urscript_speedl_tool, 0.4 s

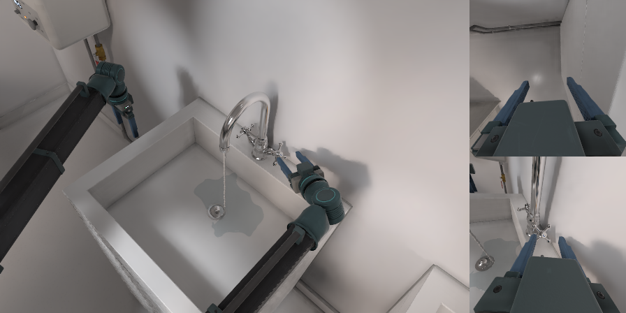R 173 815 618, -23 42 88, 95 -12 30, 46. L -355 953 852, 0 100 0, 73 0 -69, 80. Camera 1048, 2 79 61, 100 -2 0

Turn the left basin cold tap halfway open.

speedl(in_tool([0.015, 0.012, -0.086, -0.27, 0.20, 0.00]), a=5) # right
rq_move(109) # right
speedl(in_tool([-0.001, 0.000, -0.001, 0.00, 0.00, 0.00]), a=5) # left
rq_move(0) # left
